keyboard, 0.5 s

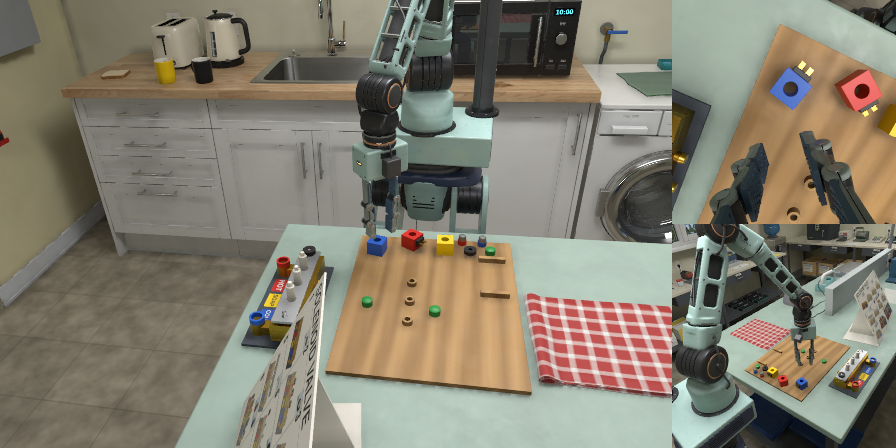R 62 597 988, 0 100 -2, 88 1 48, 36. Base. Camera 709, -3 51 86, 100 5 0

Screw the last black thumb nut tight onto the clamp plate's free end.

> d127 f13 w17 q20
